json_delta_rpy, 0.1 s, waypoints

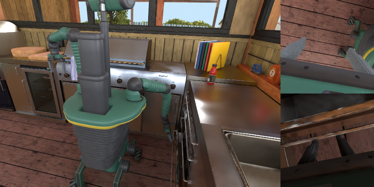R 338 -511 124, 0 -36 -93, -100 -2 1, 48. L 137 498 770, 0 0 -100, 0 -100 0, 110. Base. Camera -932 -470 1154, 89 21 -41, 24 -97 3

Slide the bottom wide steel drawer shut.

{"right": {"position": {"x": 1.8, "y": -33.7, "z": 2.9}, "rotation": {"roll": 1.0, "pitch": -0.9, "yaw": -0.2}}, "left": {"position": {"x": -0.7, "y": 0.4, "z": 0.1}, "rotation": {"roll": 0.0, "pitch": -0.1, "yaw": 0.0}}, "base": {"forward": 0.1, "left": 0.3, "turn_left": 0.1}}
